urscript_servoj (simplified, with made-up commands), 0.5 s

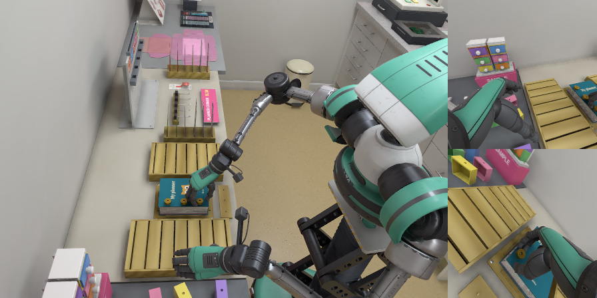R joints 75 60 -93 111 45 -50 52, 501 -186 35, -1 -1 -100, 97 25 -1, 32, tips 15 23 124, 24 70 126, 6 71 126, -9 40 64, -21 39 58. L joints 31 24 -14 108 44 -78 37, 547 114 171, 1 -56 -83, -100 0 -1, 96, tips 15 12 123, 21 -106 124, 4 -106 125, -13 -107 122, -28 -104 102. Torso joints 298. Base. Camera 640 631 1001, -18 -73 -65, -98 16 9
right: servoj([1.3061, 1.0472, -1.6149, 1.9292, 0.7842, -0.8650, 0.9049])
right: rq_move(170)
right: set_thumb([0.015, 0.023, 0.124])
right: set_index([0.024, 0.070, 0.126])
right: set_middle([0.006, 0.071, 0.126])
right: set_ring([-0.009, 0.040, 0.064])
right: set_little([-0.021, 0.039, 0.058])
left: servoj([0.5425, 0.4183, -0.2371, 1.8777, 0.7704, -1.3584, 0.6529])
left: rq_move(0)
left: set_thumb([0.015, 0.012, 0.123])
left: set_index([0.021, -0.106, 0.124])
left: set_middle([0.004, -0.106, 0.125])
left: set_ring([-0.013, -0.107, 0.122])
left: set_little([-0.028, -0.104, 0.102])
set_torso([0.298])
set_base([0.000, 0.000, 0.0000])

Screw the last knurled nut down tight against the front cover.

right: servoj([1.3943, 1.0393, -1.6753, 1.6925, 1.6866, -0.6775, -0.4600])
right: rq_move(183)
right: set_thumb([0.015, 0.025, 0.124])
right: set_index([0.024, 0.068, 0.126])
right: set_middle([0.006, 0.069, 0.125])
right: set_ring([-0.010, 0.041, 0.066])
right: set_little([-0.021, 0.039, 0.059])
left: servoj([0.5430, 0.4185, -0.2374, 1.8785, 0.7698, -1.3592, 0.6536])
set_base([0.000, 0.000, -0.0004])
